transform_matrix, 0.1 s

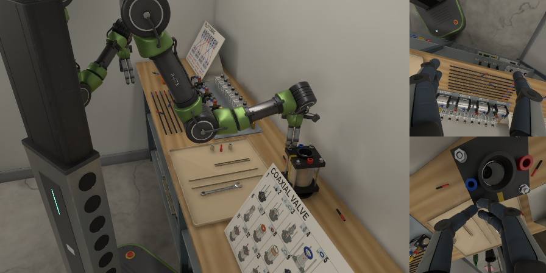R 516 -481 1052, -1 -1 -100, -85 -53 2, 0, tips 0 -9 146, 12 9 147, -12 6 146. L 414 320 1136, 0 0 -100, 42 91 0, 126, tips 0 75 145, 12 -74 147, -12 -74 147. Base. Camera -518 -900 1780, 65 52 -55, 63 -78 1
right matrix: 0.530 -0.848 -0.014 0.516 -0.848 -0.530 -0.009 -0.481 0.000 0.017 -1.000 1.052; gripper: 0.000; thumb: 0.000 -0.009 0.146; index: 0.012 0.009 0.147; middle: -0.012 0.006 0.146
left matrix: -0.906 0.423 0.002 0.414 0.423 0.906 0.000 0.320 -0.002 0.000 -1.000 1.136; gripper: 0.126; thumb: 0.000 0.075 0.145; index: 0.012 -0.074 0.147; middle: -0.012 -0.074 0.147
base: 0.000 0.000 0.000

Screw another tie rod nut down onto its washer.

right matrix: 0.761 -0.649 0.003 0.515 -0.649 -0.761 0.000 -0.480 0.002 -0.002 -1.000 1.043; index: 0.012 0.008 0.147; middle: -0.012 0.007 0.146
left matrix: -0.906 0.422 0.001 0.414 0.422 0.906 0.000 0.319 -0.001 0.001 -1.000 1.136
